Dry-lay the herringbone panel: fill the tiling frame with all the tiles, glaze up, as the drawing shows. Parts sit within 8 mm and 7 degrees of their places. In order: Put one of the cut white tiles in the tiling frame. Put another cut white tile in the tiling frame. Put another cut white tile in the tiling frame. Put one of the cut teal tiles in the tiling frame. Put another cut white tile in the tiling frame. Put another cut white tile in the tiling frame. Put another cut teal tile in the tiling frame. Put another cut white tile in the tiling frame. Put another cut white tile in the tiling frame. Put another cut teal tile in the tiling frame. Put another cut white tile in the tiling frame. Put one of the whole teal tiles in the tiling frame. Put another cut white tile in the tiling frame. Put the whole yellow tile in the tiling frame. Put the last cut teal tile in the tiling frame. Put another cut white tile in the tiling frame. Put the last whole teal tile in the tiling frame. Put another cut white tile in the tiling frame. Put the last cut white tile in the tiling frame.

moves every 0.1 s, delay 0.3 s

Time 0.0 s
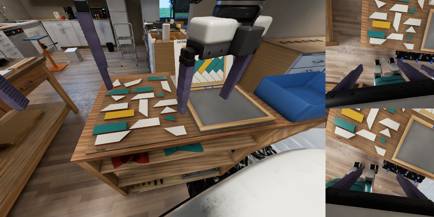C544 R526545305500600500591500542128e597475281 L455528291500600500591500542128e410474233 E476544

hold
R500497500 L500497500
R500490500e500491500 L500490500e500491500
R500482500e500482500 L500482500e500482500
R500478500e500478500 L500478500e500478500
R500479500e500479500 L500479500e500479500
R500484500e500480501 L500484500e499481500
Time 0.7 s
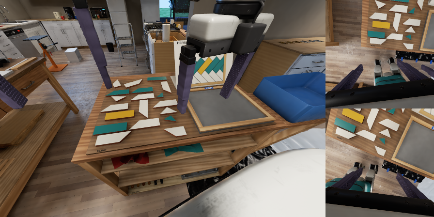C544 R526544305500600500591500542128e597476280 L455528291500600500591500542128e410475233 E476544

R500492500 L500492500e499489500
hold
hold
hold
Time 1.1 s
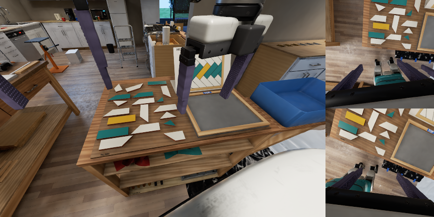C544 R526545305500600500591500542128e597476281 L455528291500600500591500542128e410475233 E476544

hold
hold
B501500496
B502500488
B503500479
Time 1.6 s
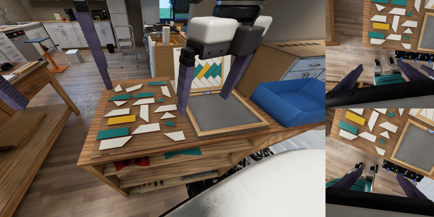C544 R526545305500600500591500542128e597475281 L455528291500600500591500542128e410474233 E476544

B504500470
L501500500 B506500462
R501500500 B507500454
L501500501 B508499446
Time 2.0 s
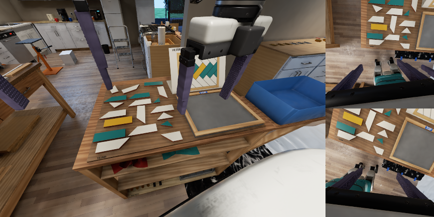C544 R526545305500600500591500542128e596475282 L455528291500600500591500542128e410474232 E476544

B509499440
B510499434
B510500429
B511500425
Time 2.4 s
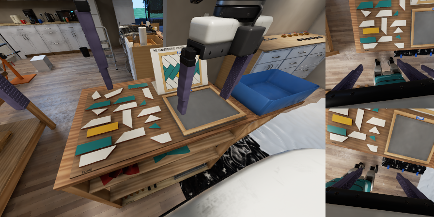C544 R526545305500600500591500542128e596475282 L456528291500600500591500542128e410474230 E476544

B512499422
R501500500 B512499420
B512499419
B512499419
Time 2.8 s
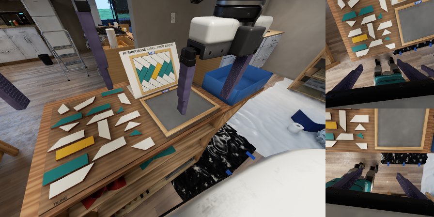C544 R526545305500600500591500542128e596475283 L456528291500600500591500542128e410474230 E476544

B512499420
B511499422
B511499425
B511499429
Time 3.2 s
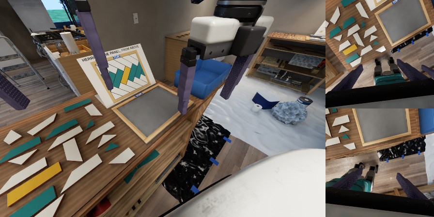C544 R526545305500600500591500542128e596476283 L456528291500600500591500542128e410474230 E476544

B510500434
R499500500 B509500440
B508499446
B507499454
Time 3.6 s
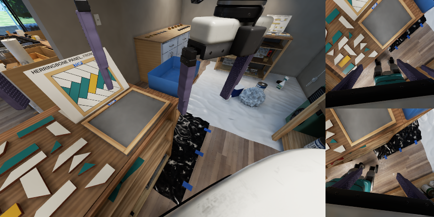C544 R526545305500600500591500542128e596476282 L456528291500600500591500542128e410474230 E476544

B505500462
B504500470
L499500499 B503500479
R499500500 B502500488
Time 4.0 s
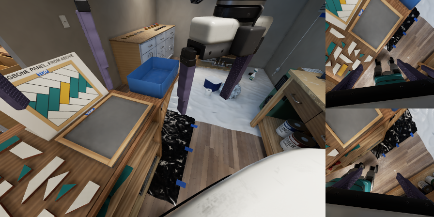C544 R526545305500600500591500542128e596475281 L456528291500600500591500542128e410474231 E476544

L499500500
hold
hold
hold
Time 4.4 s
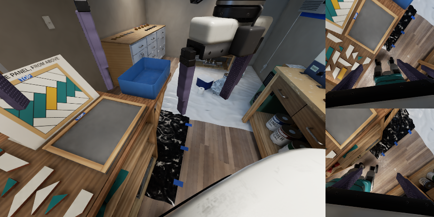C544 R526545305500600500591500542128e597475281 L456528291500600500591500542128e410474233 E476544

hold
E504500
E522499
E550498
E584497
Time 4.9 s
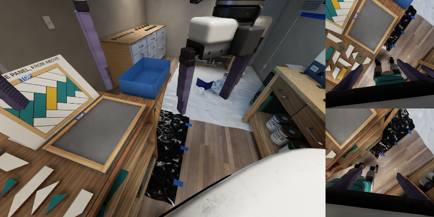C544 R526545305500600500591500542128e597475281 L455528291500600500591500542128e410474233 E476544

E613497
E635496
E647496
E647495
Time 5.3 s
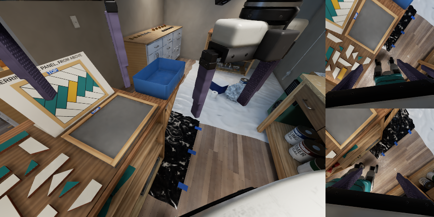C543 R538545299500600500597500526128e604475263 L467528298500600500597500526128e412474248 E486544

E636496
E614496
E584498
E549499
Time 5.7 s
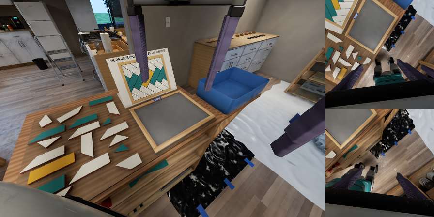C542 R571546264500600500594500466128e605476197 L512529304500600500594500466128e438475294 E520543

hold
hold
hold
hold
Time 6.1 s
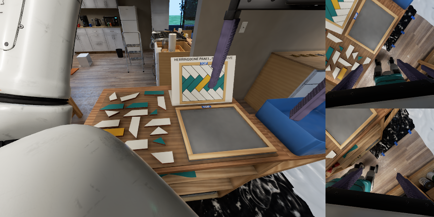C541 R579546232500600500572500431128e583476157 L541529292500600500572500431128e470475313 E544542

hold
hold
L497503507500499500460
L494507516500497500460
L488512529500494500460
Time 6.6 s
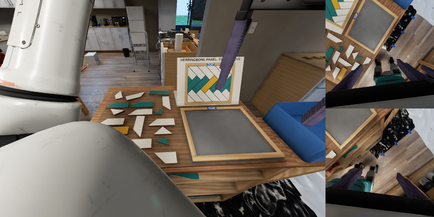C541 R579546230500600500570500429128e581476154 L543529291500600500571500429128e472475314 E546542

L483516539500491500500
L479520547500490500500e472513520
L476522551500489500460e470514519
L473522552500489500469e469517519
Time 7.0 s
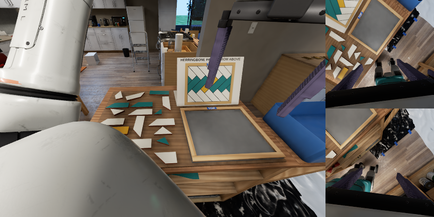C541 R579546230500600500570500429128e581476154 L539533300500600500575500434122e468477318 E546542

L472523551501489501500e469519517
L470523551501488501500e470520515
L469523550500488501500e470521513
L467523549500489500500e470521511
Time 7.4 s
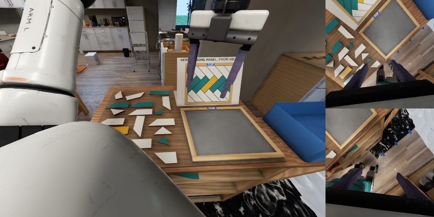C541 R579546230500600500570500429128e581476154 L528542322501600499585499447088e455484327 E546542

L466523548501489500500e470521508
L464522546501489500500
L463522545501488501500
L462523544501488501500
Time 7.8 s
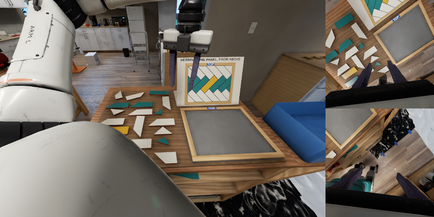C542 R579546230500600500570500429128e581476154 L514553344501600499593499462059e442493333 E546542

L460523543501489500500
L458522541501489500500
L457522539501488501500e479528501
L456523538500488501500e481528500
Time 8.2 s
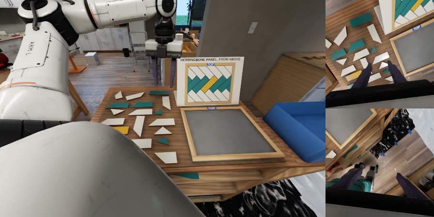C541 R579546230500600500570500429128e581476154 L497563363500600499598499479059e429504335 E546542

L455523537500489500500e483522498
L453522536501489500500
L452522534501489501500
L452523532501489501500
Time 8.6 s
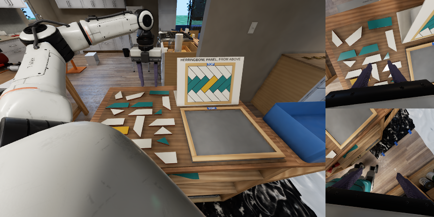C541 R579546230500600500570500429128e581476154 L478573380501600499600499497059e420516336 E546542

L451523531501488501500
L450523529501488500500
L449524528501489500500
L449532526501489501500
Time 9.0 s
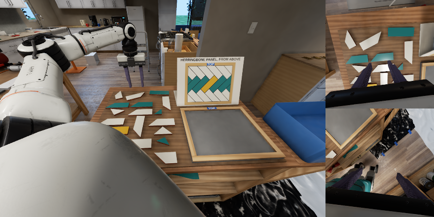C541 R579546230500600500570500429128e581476154 L457583394500600499599500514059e414523334 E546542

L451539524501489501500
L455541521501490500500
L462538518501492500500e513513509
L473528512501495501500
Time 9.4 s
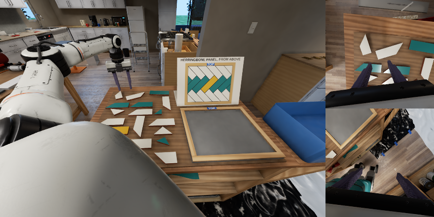C541 R579546230500600500570500429128e581476154 L434596405500600499595500531059e412527334 E546542

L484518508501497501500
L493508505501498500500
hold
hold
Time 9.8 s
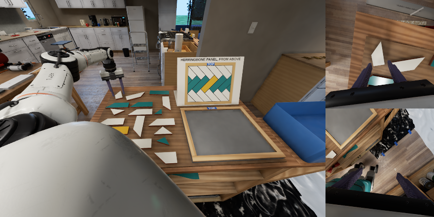C542 R579546230500600500570500429128e581476154 L419610411500600500591500540059e417532337 E546542

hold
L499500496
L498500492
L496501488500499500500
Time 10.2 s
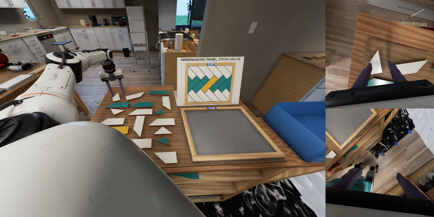C541 R579546230500600500570500429128e581476154 L418611412500600500591500542059e419533338 E546542

L495502486
L496503487500499500500
L498503491
L499502496
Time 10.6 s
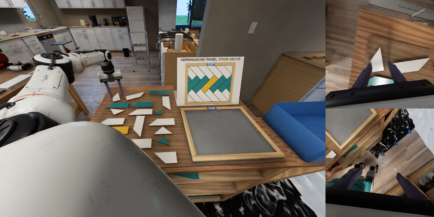C541 R579546230500600500570500429128e581476154 L417611408500600500591500542059e414533335 E546542

hold
hold
hold
L500503499
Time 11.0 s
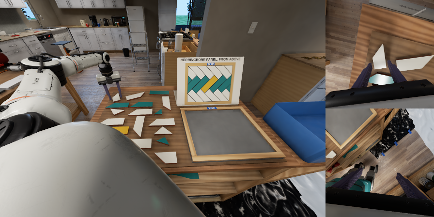C541 R579546230500600500570500429128e581476154 L416612405500600500590500543059e408534331 E546542

L500506499500499500500
L500509500
L500509500500500500460
L500506500500500500460
L500502500500500500460
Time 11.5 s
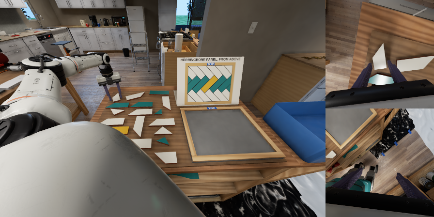C541 R579546230500600500570500429128e581476154 L416614405500600500590500544059e408534331 E546542

hold
hold
hold
L500500500500500500460
L500500500500500500490
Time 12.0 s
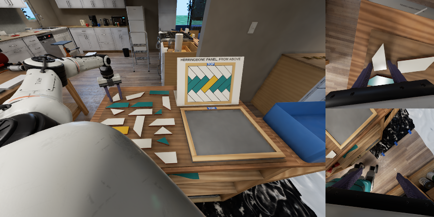C541 R579546230500600500570500429128e581476154 L416616405500600500590500544059e409534331 E546542

L500498500500500500490
L500488500500500500490
L501477500
L508471497500499500500
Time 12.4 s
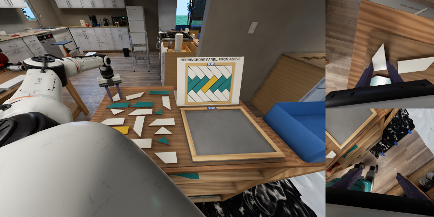C541 R579546230500600500570500429128e581476154 L416616405500600500590500544047e408534331 E546542

L517470493
L529475488499497500500
L541481484499496500500
L551487481500496500500
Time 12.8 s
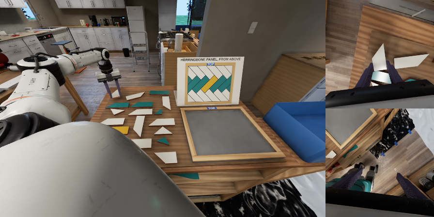C541 R579546230500600500570500429128e581476154 L418606404500600500590500544047e407533330 E546542

L555492478500495499500
L557497476499495499500
L558500477499495499500
L559501477499495499500e517490510
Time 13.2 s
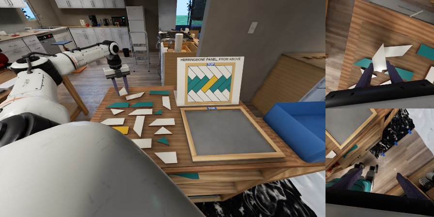C542 R579546230500600500570500429128e581476154 L437599397499600501587500549047e405533329 E546542

L558500477500495499500e519488512
L558499477500495499500
L557500476499495500500
L558500477500495499500
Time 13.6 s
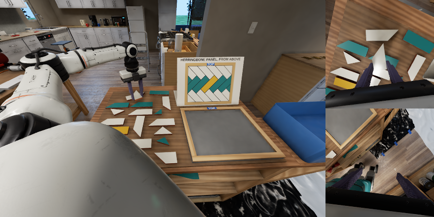C542 R579546230500600500570500429128e581476154 L462599387499600500583500556047e410531332 E546542

L558500478500495499500
L558500478500495499500e539488513
L558500477500495500500e543487511
L558499477500495499500e545490509
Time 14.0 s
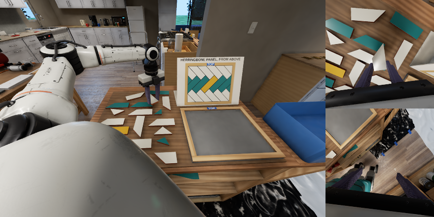C542 R579546230500600500570500429128e581476154 L487599377499600500578500562047e421526338 E546542

L557501477500495499500e546492506
L556505478500495499500
L554511478500495500500
L549516481500495499500
